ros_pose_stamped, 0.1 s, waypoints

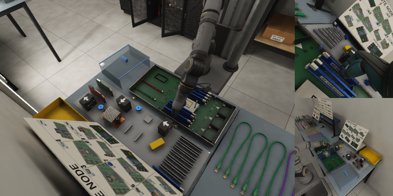R 475 111 36, 4 0 -100, 100 0 4, 0, tips 13 33 104, 14 46 105, 5 37 54. Base. Camera 823 269 684, -42 -40 -81, -63 77 -5
pose: {position: {x: 0.4750, y: 0.1109, z: 0.0359}, orientation: {x: 0.706, y: 0.708, z: 0.016, w: 0.015}}
gripper: {position: 0.0000}
thumb: {thumb_x: 0.0128, thumb_y: 0.0334, thumb_z: 0.1042}
index: {index_x: 0.0137, index_y: 0.0461, index_z: 0.1055}
middle: {middle_x: 0.0055, middle_y: 0.0369, middle_z: 0.0540}
base: {forward: 0.0000, left: 0.0000, turn_left: 0.000}

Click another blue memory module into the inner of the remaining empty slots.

pose: {position: {x: 0.4745, y: 0.1113, z: 0.0527}, orientation: {x: 0.711, y: 0.703, z: 0.014, w: 0.018}}
thumb: {thumb_x: 0.0139, thumb_y: 0.0400, thumb_z: 0.1021}
index: {index_x: 0.0146, index_y: 0.0391, index_z: 0.1029}
middle: {middle_x: 0.0055, middle_y: 0.0379, middle_z: 0.0523}
base: {forward: 0.0001, left: -0.0009, turn_left: 0.000}
